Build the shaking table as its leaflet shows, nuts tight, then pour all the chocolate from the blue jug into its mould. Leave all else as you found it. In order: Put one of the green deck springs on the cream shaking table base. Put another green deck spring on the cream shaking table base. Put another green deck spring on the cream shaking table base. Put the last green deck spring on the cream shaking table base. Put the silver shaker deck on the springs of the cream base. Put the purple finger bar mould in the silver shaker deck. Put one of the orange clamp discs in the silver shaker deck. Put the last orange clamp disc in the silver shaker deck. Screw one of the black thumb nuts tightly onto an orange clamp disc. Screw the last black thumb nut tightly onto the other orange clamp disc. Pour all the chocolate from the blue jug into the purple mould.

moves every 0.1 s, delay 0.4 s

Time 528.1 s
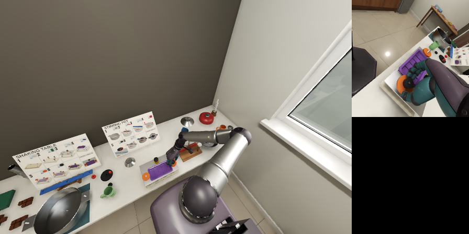C545 R495721348500600499432499427037t515521625i524573625m507573626r490541566l479539559e581625335

R499500498500427499500
R499499498500428499500
R500499498501428499500
R500499499501428499500e454482511
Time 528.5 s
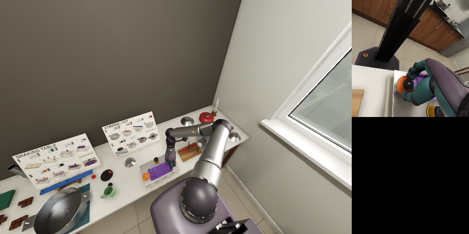C545 R495721347500600499512499401037t515521625i524573625m507573626r490541566l479539559e561624349

R500499499501427499500
R500499499501427499500
R500499499501427500500e470475502
R500499499501428500500
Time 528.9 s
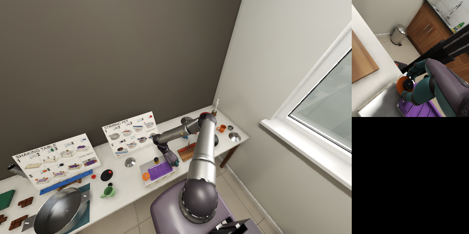C545 R495721347501600500583500444037t515521625i524573625m507573626r490541566l479539559e543620357

R500499498500428500500e483473498
R500499498500428500500
R500499498500428500500e497471495
R500499498500428501500
